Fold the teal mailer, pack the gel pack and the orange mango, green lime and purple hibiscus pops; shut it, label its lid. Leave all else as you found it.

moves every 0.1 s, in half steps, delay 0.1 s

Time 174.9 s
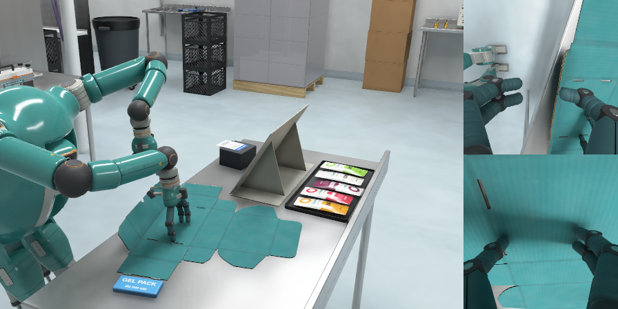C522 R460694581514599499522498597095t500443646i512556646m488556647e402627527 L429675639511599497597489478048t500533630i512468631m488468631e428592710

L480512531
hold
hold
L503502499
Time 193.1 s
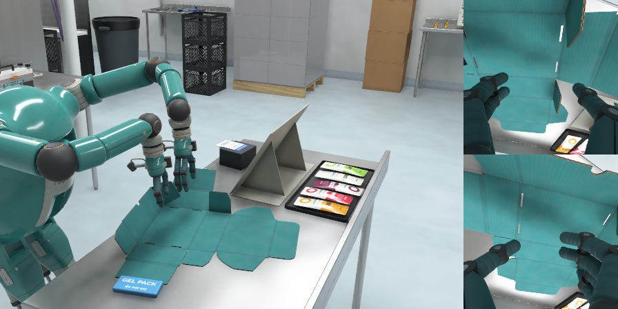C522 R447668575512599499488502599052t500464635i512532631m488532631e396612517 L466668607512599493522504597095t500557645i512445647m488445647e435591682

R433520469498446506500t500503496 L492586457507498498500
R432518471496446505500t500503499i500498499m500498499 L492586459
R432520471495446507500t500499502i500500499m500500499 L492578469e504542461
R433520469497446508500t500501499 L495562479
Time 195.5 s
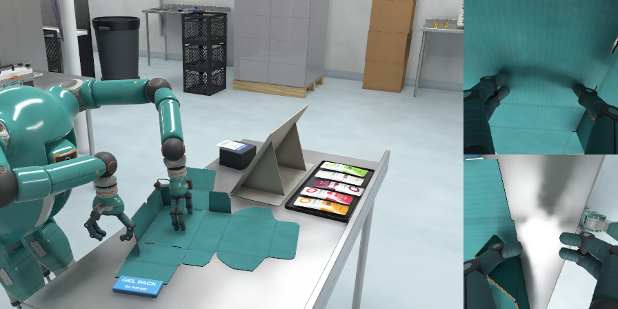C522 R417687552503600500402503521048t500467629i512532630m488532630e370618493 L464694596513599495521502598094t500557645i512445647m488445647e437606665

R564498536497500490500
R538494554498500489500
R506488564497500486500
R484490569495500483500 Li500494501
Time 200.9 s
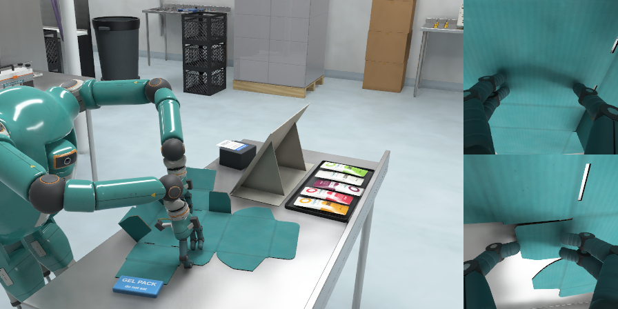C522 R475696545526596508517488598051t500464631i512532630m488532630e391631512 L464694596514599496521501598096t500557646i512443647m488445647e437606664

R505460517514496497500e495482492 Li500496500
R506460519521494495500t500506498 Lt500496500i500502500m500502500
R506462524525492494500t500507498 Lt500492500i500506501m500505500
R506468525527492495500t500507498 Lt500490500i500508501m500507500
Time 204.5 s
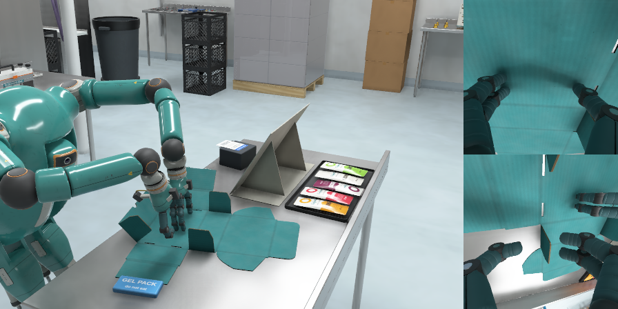C522 R459675548525594525513471595048t500467630i512532630m488532630e378621499 L464694595514599496521501598095t500556645i512443646m488445647e437606664

R412520438488502509500
R414520439488504510500
R419522443490504511500
R427522448490502509500
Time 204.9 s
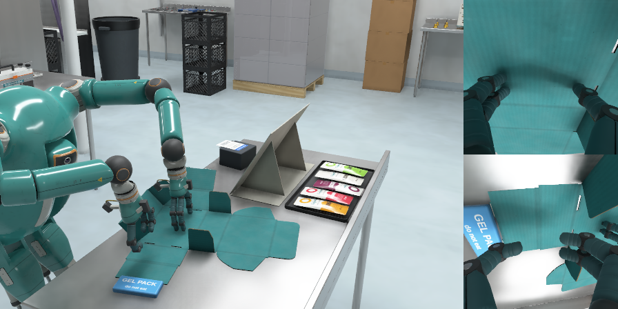C522 R439678535520597516517481597048t500467630i512532630m488532630e363618490 L464694595514599496521501598095t500557645i512443646m488445647e437606664

R445524459494500506500
R465528472496500505500
R484534486497500503500
R496536494
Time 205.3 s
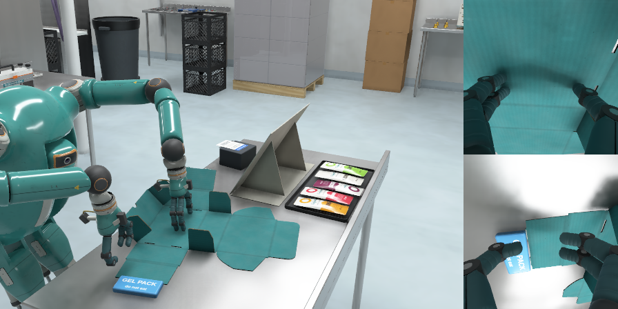C522 R427683526515598511518486597048t500467630i512532630m488532630e352615486 L464694595514599496521501598095t500556645i512443646m488445647e437606664

R500536500
R502536501
R503536499
R503534499e508508503
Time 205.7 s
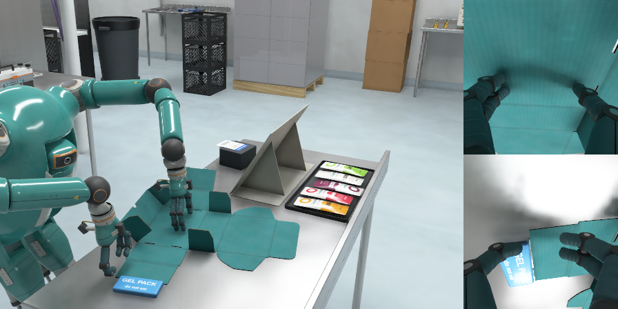C522 R425691526515598510518488598048t500467630i512532630m488532630e352618486 L464694595514599496521501598095t500556645i512443646m488445647e437606664

R503534499
R503534499
R500526500
hold
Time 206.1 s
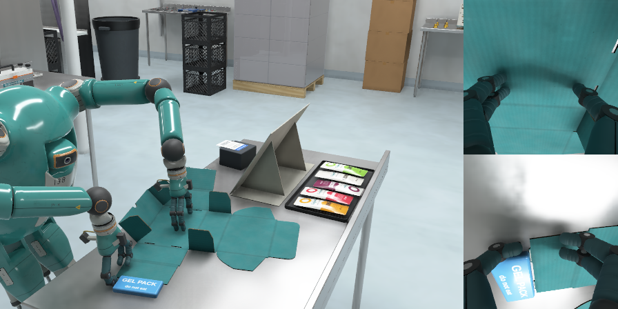C522 R425697525515598510518488598048t500467630i512532630m488532630e353620486 L464694595514599496521501598095t500556645i512443646m488445647e437606664

hold
R502510511t500499502
R503508520t500498502
R504508525
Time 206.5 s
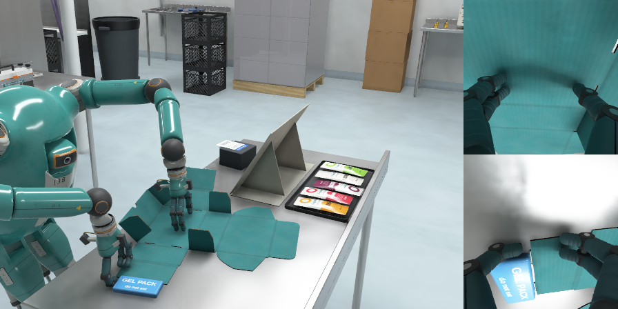C522 R425698526515599509519489598047t500467628i512532630m488532630e354621486 L464694595514599496521501598095t500556645i512443646m488445647e437606664

R503506522t500499502
R501500515t500500503
R501496509
R502492507504500501500
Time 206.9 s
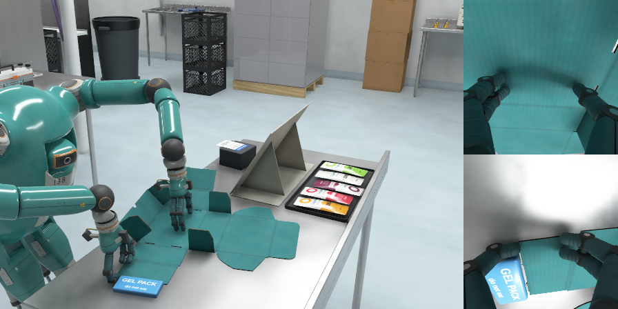C522 R426698529515599509518489598051t500464630i512532630m488532630e355621487 L464694595514599496521501598095t500557645i512443646m488445647e437606664

R502486505504500499500t500503500
R502474507507500498500t500505499
R503464510509498499500
R503460514513498498500t500506498
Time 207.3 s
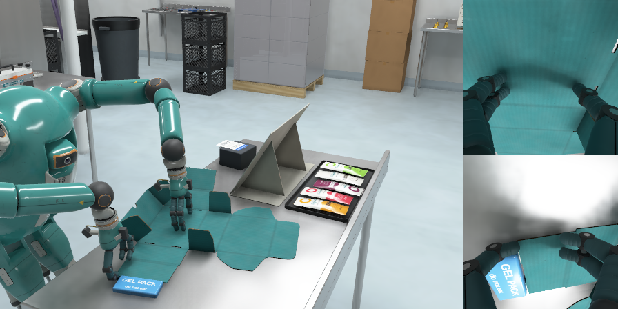C522 R426695530515598511519486597052t500463632i512532630m488532630e354620487 L464694595514599496521501598095t500557645i512444646m488445647e437606664

R506458519518498496500t500507498
R506460524523496496500t500508497
R508462526525496494500t500509497
R508464531525496494500t500509497
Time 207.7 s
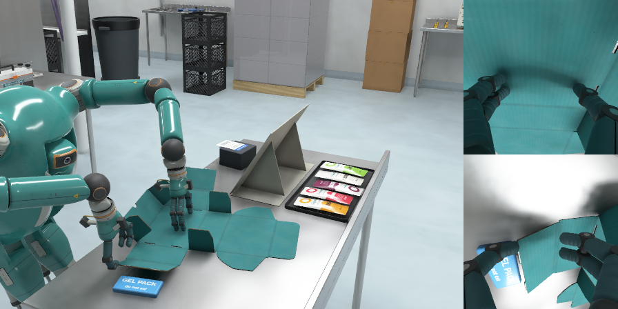C522 R426686532516596522517475595052t500463631i512532630m488532630e351617486 L464694595514599496521501598095t500557645i512444646m488445647e437606664

R506472530525496494500t500509498
R501498498
R496524464t500505501
R494540453t500501501
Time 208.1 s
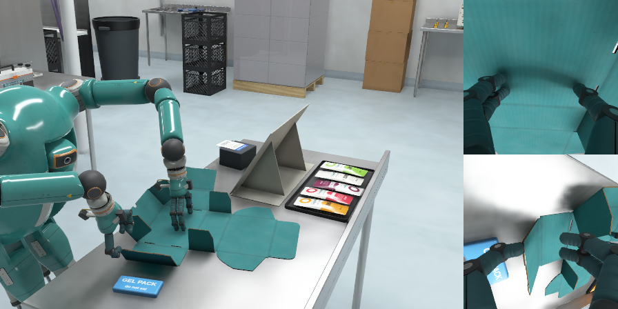C522 R426680535519591536514461591044t500470628i512532630m488532630e348615485 L464694596514599496521501598095t500557645i512444646m488445647e437606664

R494546459500500500500t500496501
R498558476t500495501e498512499
R502562494
R506532517
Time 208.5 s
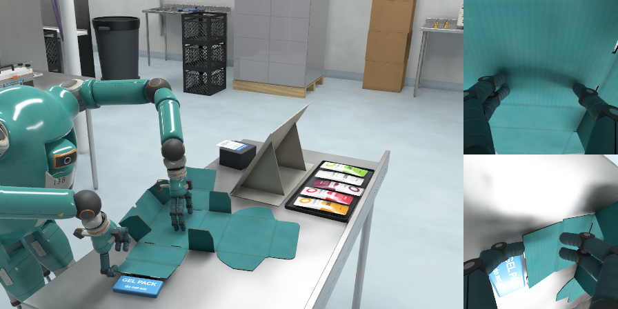C522 R425689527519591537514461591045t500470629i512532630m488532630e345618484 L464694596514599496521501598095t500557645i512444646m488445647e437606664

R507496532t500499500
R508464537t500499500
R509440533
R509432533
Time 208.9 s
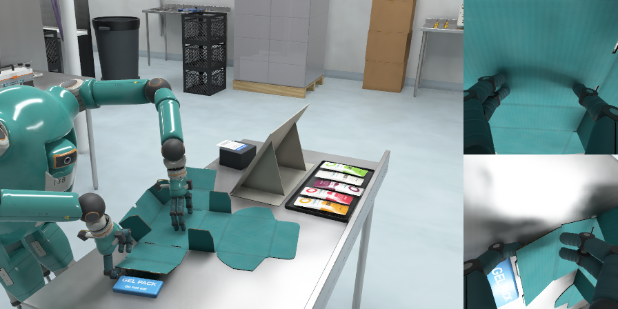C522 R426693532519591537514461591048t500467630i512532630m488532630e348619485 L464694596514599496521501598095t500557645i512444646m488445647e437606664

R510432538
R510436542
R513440547
R512446553t500501499
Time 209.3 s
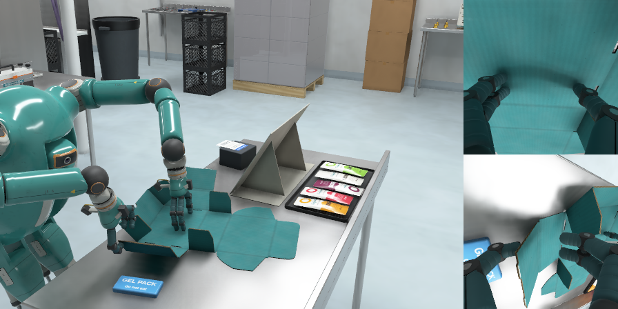C522 R428676541519591536514461591049t500466630i512532630m488532630e351615486 L464694596514599496521501598095t500557645i512444646m488445647e437606664

R513450558
R515458563e545490516
R516464567499500502500
R516472572t500501500
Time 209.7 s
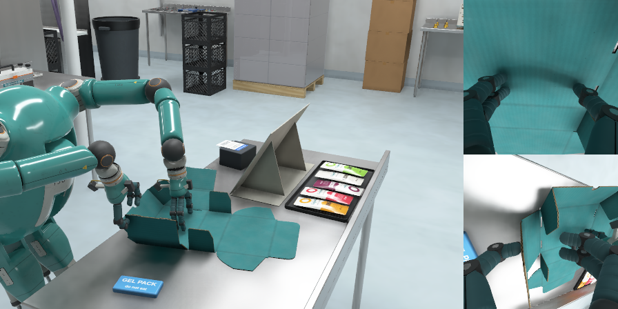C522 R430665553519591536514461591049t500466629i512532630m488532630e359613488 L464694596514599496521501598095t500557645i512444646m488445647e437606664

R515474565
R507456528
R499440491t500502500
R498458482
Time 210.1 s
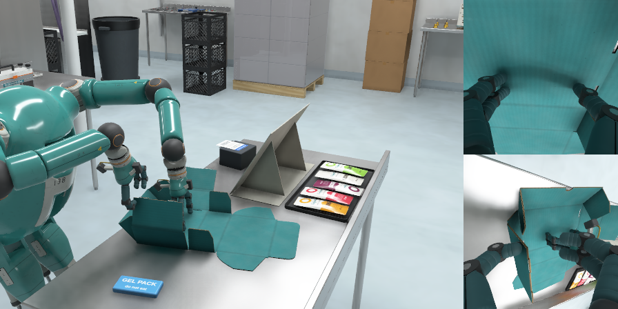C522 R433657565518591536514461591048t500467629i512532630m488532630e368612493 L464694596514599496521501598095t500557645i512444646m488445647e437606664

R501486492t500501500
Rt500499500
hold
hold
hold
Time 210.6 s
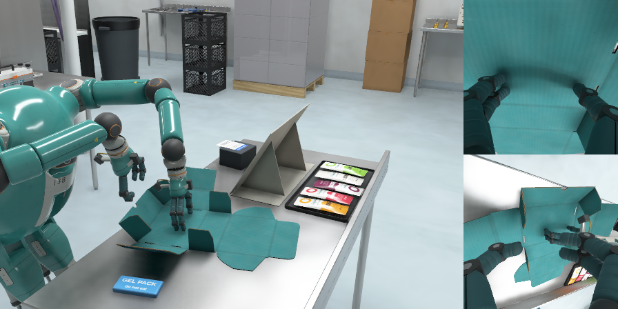C522 R432652563519591536514461591048t500467629i512532630m488532630e367610492 L464694596514599496521501598095t500557645i512444646m488445647e437606664

R504502499
R505502498
hold
R503502499
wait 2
R545516493492502497500t500508500i500492500m500492500
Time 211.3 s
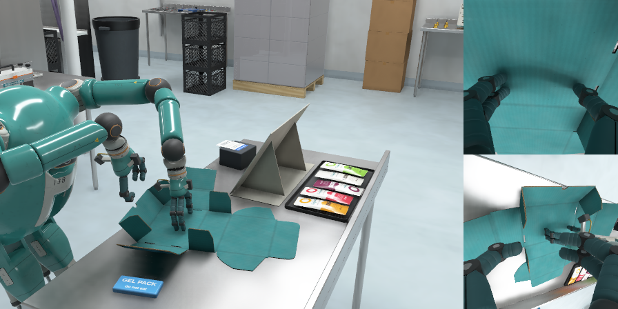C522 R433652563519591536514461591048t500467629i512532630m488532630e367610492 L464694596514599496521501598095t500557645i512444646m488445647e437606664

R588530485484502496500t500502501i500498500m500498500
R604538483482504498500t500509497i500492498m500492498
R605536481482504498500t500505500i500495500m500495500e566508547
R605534481481504495500t500504500i500496501e564504551
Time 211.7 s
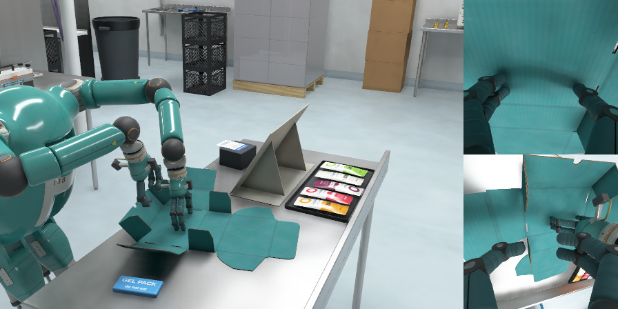C522 R444656561520593529514467593040t500471630i512528630m488528630e377613498 L464694596514599496521501598095t500557645i512444646m488445647e437606664

R605534481481504495500i500496501m500496501e564508557
R604538483482504496500t500501501e562512563
R602536484482504496500t500502500e558510568
R584544486484504496500t500505497i500495498m500495498e548514562
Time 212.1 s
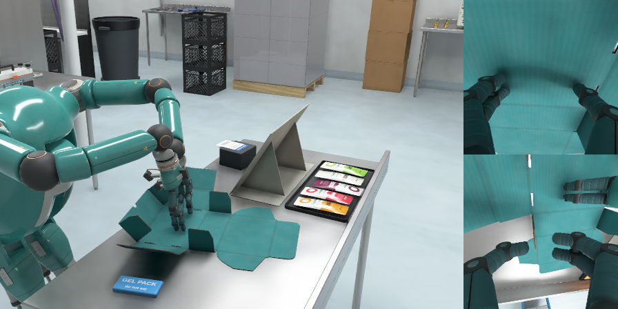C522 R469665556523596515517481597029t500476630i512522630m488522630e391615511 L464694596514599496521501598095t500557645i512444646m488445647e437606664

R562554488489502496500t500501499i500499500m500499500
R535566491t500503499i500497499m500497499
R514576497497500497500t500499501i500502501m500502501
R505580498t500499501
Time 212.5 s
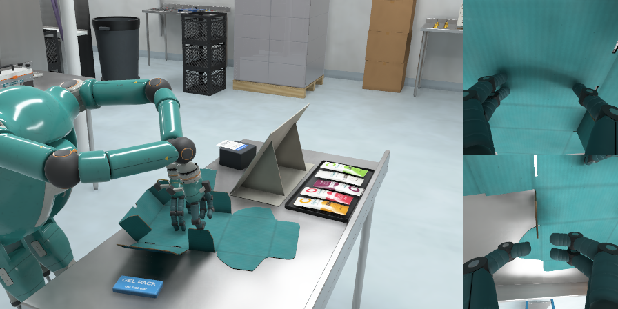C522 R482674553525597506518489598023t500479628i512519630m488519630e399619521 L464694596514599496521501598095t500557645i512444646m488445647e437606664

R503576499
R503548499
hold
hold
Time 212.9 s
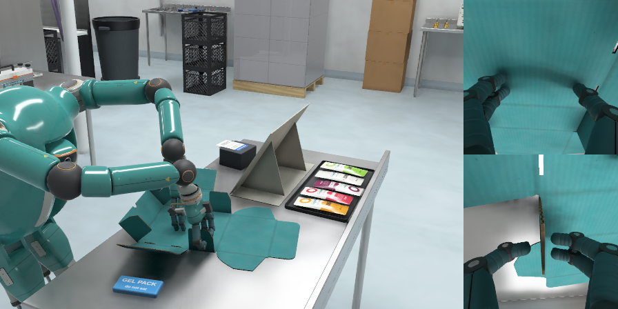C522 R483690553526596506517490598026t500478629i512521630m488521630e399627522 L464694596514599496521501598095t500557645i512444646m488445647e437606664

R501502498
hold
hold
R504500499t500506500i500495500m500495500
R506500500
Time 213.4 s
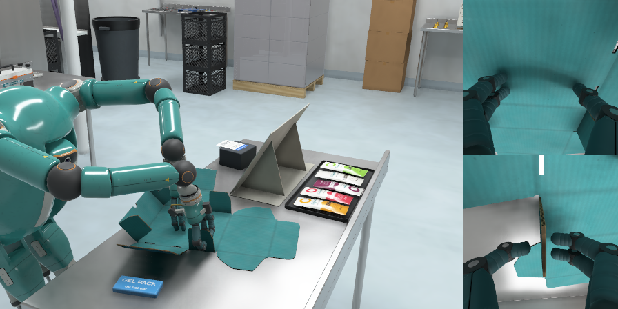C522 R483690553526596506518489598026t500478629i512521630m488521630e399627522 L464694596514599496521501598095t500557645i512444646m488445647e437606664

R504502499
Rt500503500i500495500m500495500
Ri500495500m500495500
Rt500502500i500495500
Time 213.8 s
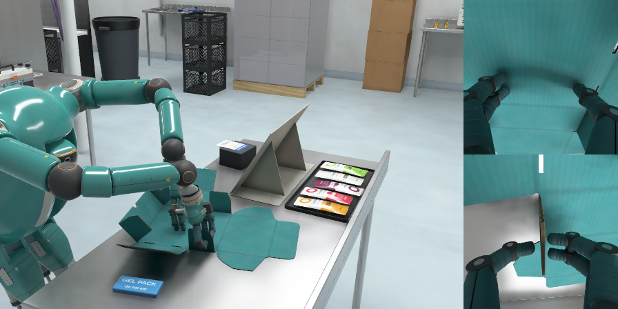C522 R483690553526596506518489598016t500484629i512516630m488516630e399627522 L464694596514599496521501598095t500557645i512444646m488445647e437606664

Rt500503500i500495500m500495500
Rt500504500i500495500m500495500
Rt500504500i500495500m500495500
Rt500504500i500495500m500495500
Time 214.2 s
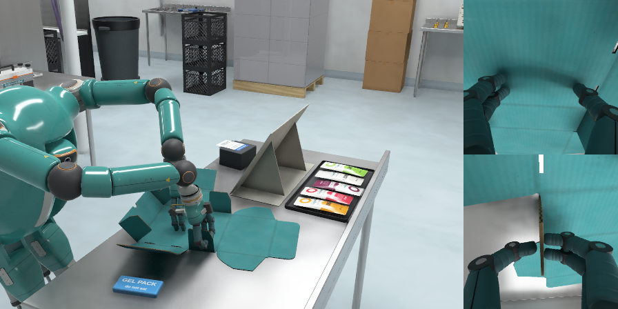C522 R483690553526596506518489598006t500487629i512510630m488510630e399627522 L464694596514599496521501598095t500557645i512444646m488445647e437606664

Rt500504500i500496500m500496500
Rt500502498i500498499m500499499
Rt500508494i500494495m500494496
R502500501t500513490i500489492m500490493
R490488503498500495500t500514489i500488491m500489492
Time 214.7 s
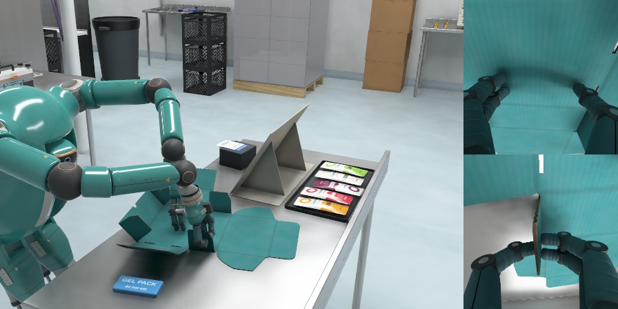C522 R483690553526596506518489598000t500490629i512507630m488506630e399627522 L464694596514599496521501598095t500557645i512444646m488445647e437606664

R478476507497500490500t500515490i500486492m500488493
R469474508498500489500e473480458
R464476510498500489500e474480461
R460480511498500487500e470484459
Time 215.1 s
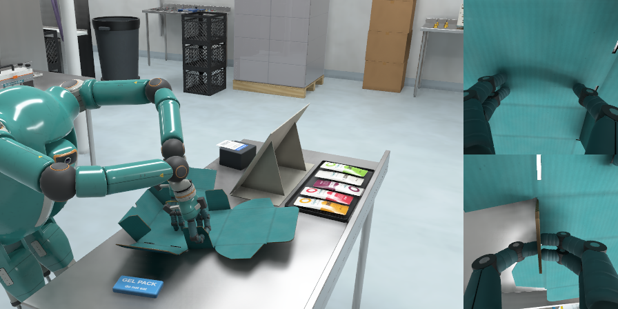C522 R480687554532595504517490598000t500491629i512506631m488506630e396625516 L463694595513599496522501598095t500557645i512444646m488445647e437606664

R458484515498500487500
R457492514498500489500
R454498515498498489500
R454508515498498489500
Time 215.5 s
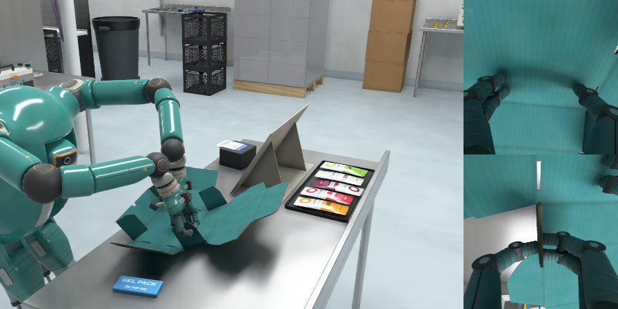C522 R472683556542591501517491598000t500490630i512506631m488505629e389622508 L463694595513599496522501598095t500557645i512443646m488445647e437606664

R454516515498498489500
R457524512499498491500
R462530510500500494500
R473532509499500497500t500515488i500487489m500489494
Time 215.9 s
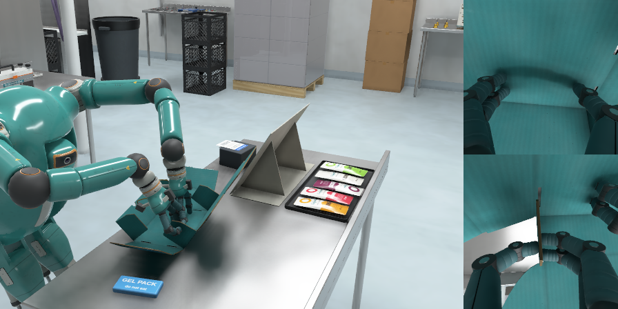C522 R463683558552586500515491598000t500491629i512505631m488506629e383623503 L463694595513599496522501598095t500557645i512443646m488445647e437606664

R480530508500498500500
R490524505500498500500
R495522502
hold
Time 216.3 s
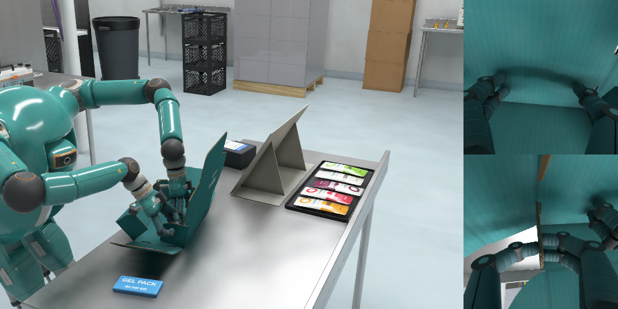C522 R459685559555583499515491598000t500491628i512506631m488506629e381625501 L463694595513599496522501598095t500557645i512443645m488445647e437606664

Rt500515491m500488495
R497518501502500505500
R492522504502502505500
R488524504
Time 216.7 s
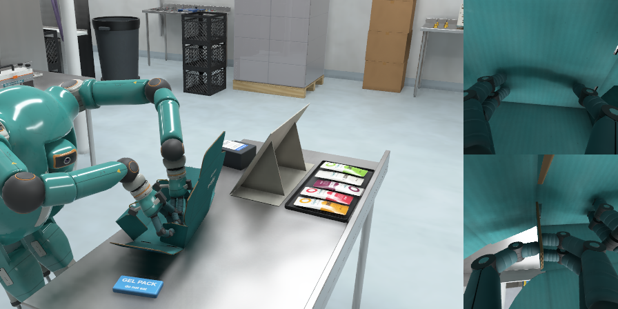C522 R459685559555583499515491598000t500491628i512506631m488506629e381625501 L463694595514599496522501598095t500557645i512443646m488445647e437606664

R483526505501504504500
R482526504
R479528505500504500500i500486489
R480528503499506497500t500515488i500487491m500487492
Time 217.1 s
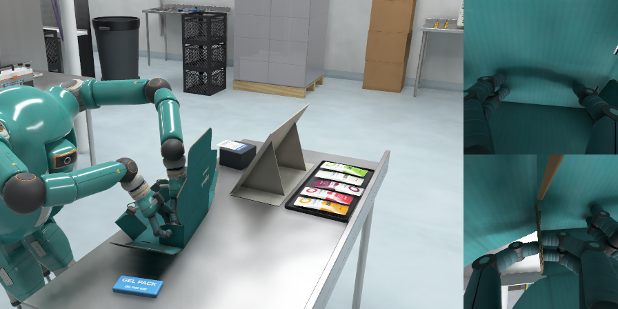C522 R457686560553584498517491598000t500491629i512506631m488506630e381626501 L463694595513599496522501598095t500557645i512443646m488445647e437606664

hold
R487526502
hold
hold
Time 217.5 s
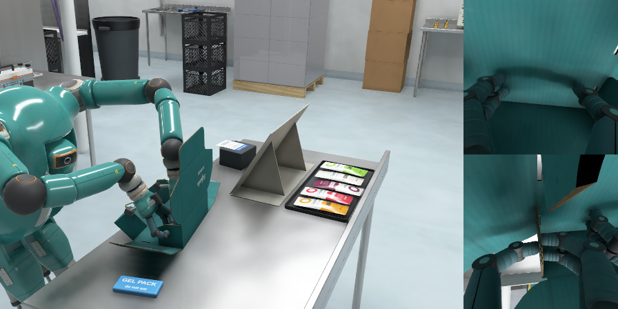C522 R455687560554584497520491598000t500491629i512505631m488506630e381627501 L463694595513599496522501598095t500556645i512443645m488445647e437606664

R489522500
hold
L502510505t500494501i500507501m500505500
R492522499 L503472510503500499500t500482501i500515502m500514500
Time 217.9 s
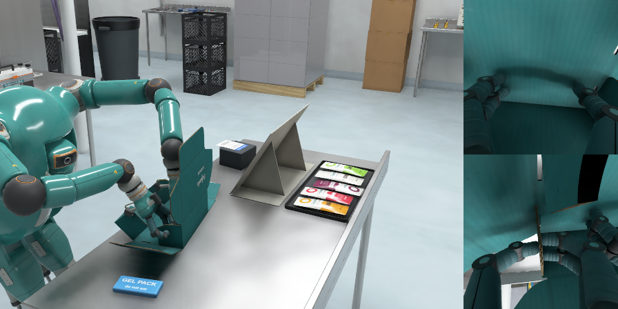C522 R455687560555583496520491598000t500491629i512506631m488506630e381627501 L463694595513599496522501598095t500556645i512443645m488445647e437606664

R494520500 L502428511503502499500t500469498i500526501m500523499
L502398507500504500500t500465494i500529498m500527497e492438523
L497400509502506501500t500473493i500524496m500523496
L493410519t500518502i500499489m500498489
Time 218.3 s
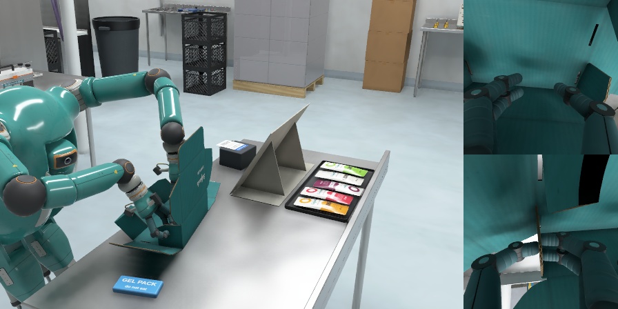C522 R455687560555584496520491598000t500491629i512505630m488506629e381627501 L463681597514599496524500597045t500528644i512465647m488467646e436598667

L488428532506502500500t500521498i500495486m500494486
L482458555513502498500t500516493i500488494m500488494
L473484573518500498500t500498486i500497494m500497494e490466539
L469500586520498497500t500487493i500503499m500503499e489468543
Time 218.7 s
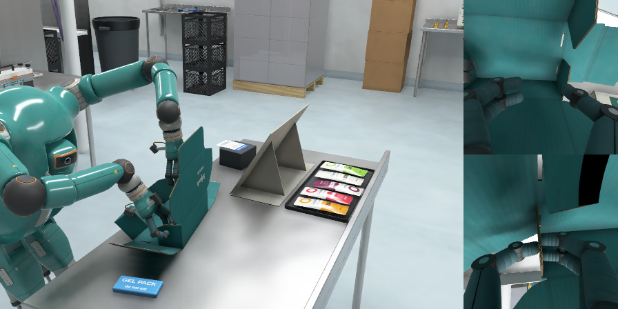C522 R455687560555584496520491598000t500491629i512505630m488506629e381627501 L460665607515599503526494596053t500537638i512467635m488467634e434589674

L471506579520496497500t500503502i500501497m500501497
L484506545t500503499i500500498
Lt500500497i500500499m500500499
Lt500489496i500508497m500508497
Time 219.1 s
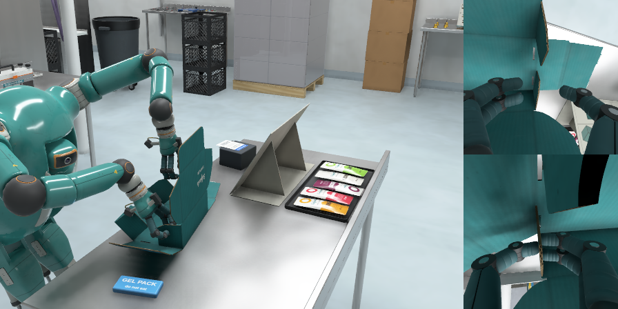C522 R455687560555584496520491598000t500491629i512505630m488506629e381627501 L455665620517598513524483596048t500534635i512469632m488469631e432584682

Lt500500497i500499500m500499500
R500500500500500500500 L500500500500500500500t500497497i500502499m500502499
Lt500493495i500505498m500505498
Lt500486493i500511495m500511495
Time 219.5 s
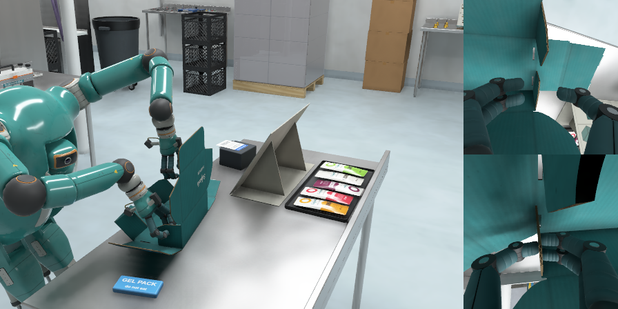C522 R455687560555584496520492598000t500491629i512505630m488506630e381627501 L455665620517598513524483596040t500529629i512471630m488471630e432584682

Lt500489495m500509496
Lt500495498i500505498m500505498
R500506500 Lt500515505i500488504m500488504
R496516501502500501500 L501504503
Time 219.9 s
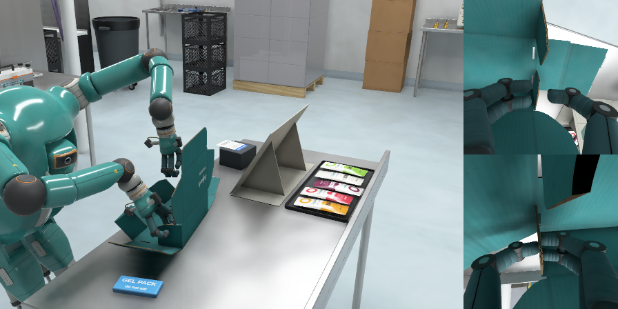C522 R455687560555584496520492598000t500491629i512505630m488506630e381626501 L455665620517598513524483596019t500517624i512481626m488481626e432583682

R493524502503500503500 L498506510504500501500t500513504
R493524502 L485510541511500500500
L473512573518498498500
L473518575518498496500
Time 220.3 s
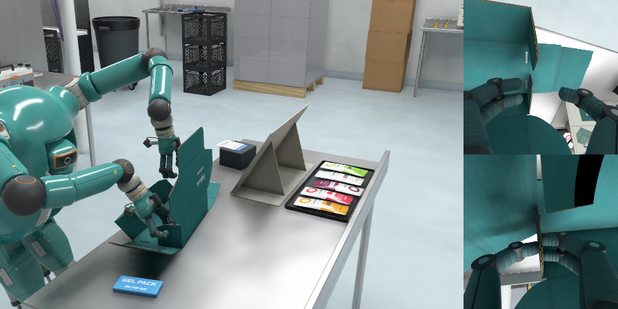C522 R455687560555584497520491598000t500491628i512505630m488506629e381627501 L453666627517597519524478595047t500533629i512468630m488468630e432583684

L479524558514498497500
L489518530
hold
L503502499502500501500
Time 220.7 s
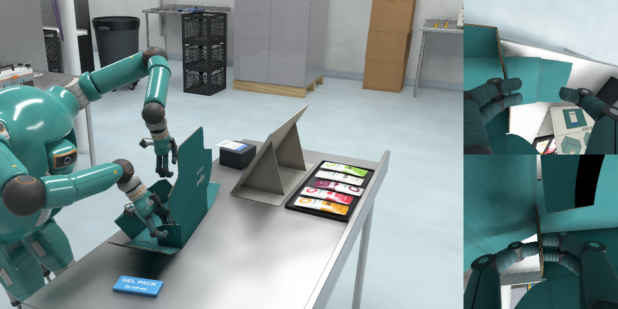C522 R454687560555584497520491598000t500491628i512505630m488506629e381627501 L449669637519595526522470593048t500533630i512468630m488468630e431583690

hold
hold
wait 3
L503498497
hold
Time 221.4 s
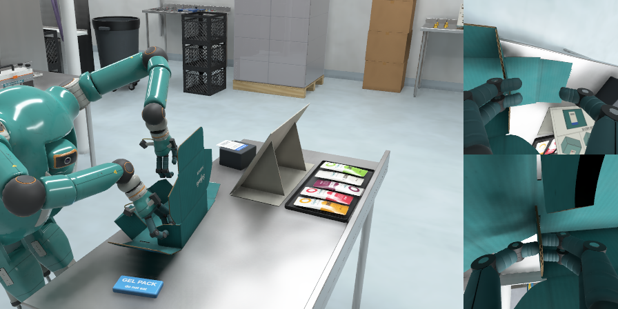C522 R454687560555584497520491598000t500491628i512505630m488506629e381627501 L449669637519594527522469593048t500533630i512468630m488468630e431583689

hold
hold
L498514495500502500500e502500490
L495524490
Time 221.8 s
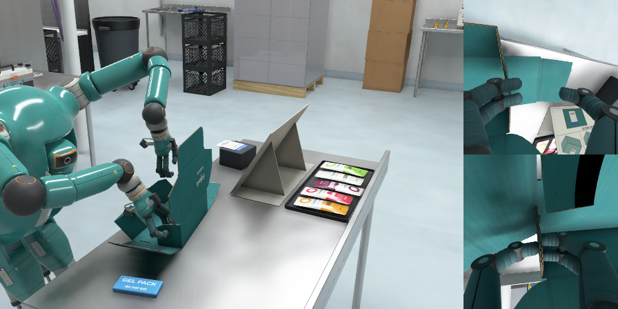C522 R454687560555584497520491598000t500491628i512505630m488506629e381627501 L449669637519594527522469593048t500533630i512468630m488468630e431583689

L500522489500502500500
L511514493
L521514495i500497502
L528512493
